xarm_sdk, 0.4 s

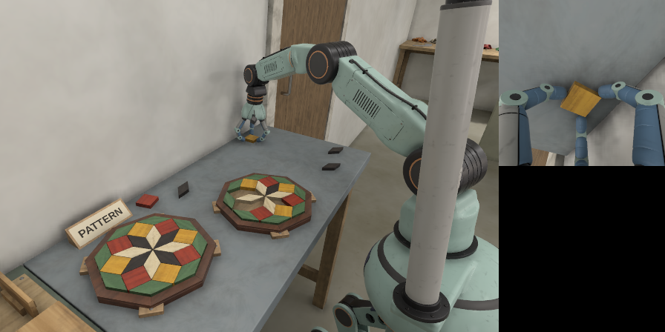R 646 -108 7, 6 1 -100, 96 27 6, 54, tips 0 -33 137, 31 17 138, -31 17 138. Base. Camera -164 699 525, 62 -61 -49, -69 -72 3
arm.set_servo_cartesian([645.5, -108.0, 6.8, 176.6, 0.1, 105.6])
arm.set_gripper_position(320)
arm.move_thumb(0.0, -33.3, 137.0)
arm.move_index(31.2, 17.2, 137.8)
arm.move_middle(-31.1, 17.0, 137.6)
base.move(0.0, 0.0, 0.0)

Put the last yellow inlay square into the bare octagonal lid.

arm.set_servo_cartesian([645.4, -108.0, 18.5, 176.6, 0.1, 105.6])
arm.set_gripper_position(331)
arm.move_thumb(0.0, -36.1, 137.5)
arm.move_index(30.5, 16.7, 137.4)
arm.move_middle(-31.1, 18.0, 137.6)
base.move(0.0, 0.1, 0.0)
